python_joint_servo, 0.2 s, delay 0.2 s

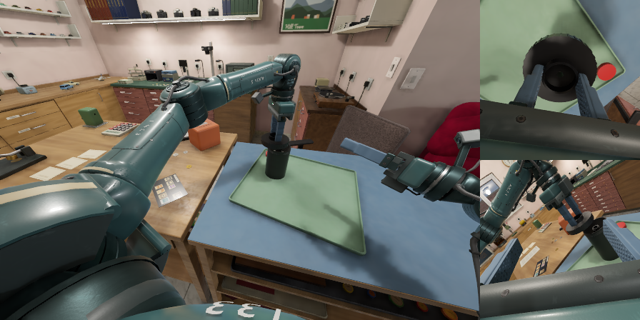R joints 37 11 -18 105 -99 57 -10, 514 18 1131, 32 95 4, 87 -27 -41, 110. L joints 102 29 -89 55 -85 102 160, 595 245 1063, -1 0 -100, 73 68 0, 44. Torso joints 376. Base. Camera 101 51 1320, 66 47 -58, 58 -82 0
right.servo_j([0.653, 0.185, -0.314, 1.836, -1.727, 0.998, -0.168])
right.gripper.move(0.110)
left.servo_j([1.780, 0.499, -1.554, 0.961, -1.486, 1.779, 2.791])
left.gripper.move(0.044)
torso.move(0.376)
base.move(0.000, 0.000, 0.000)

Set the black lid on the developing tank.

right.servo_j([0.686, 0.079, -0.470, 1.625, -1.939, 0.870, -0.224])
left.servo_j([1.760, 0.380, -1.569, 0.705, -1.518, 1.755, 2.699])
left.gripper.move(0.035)
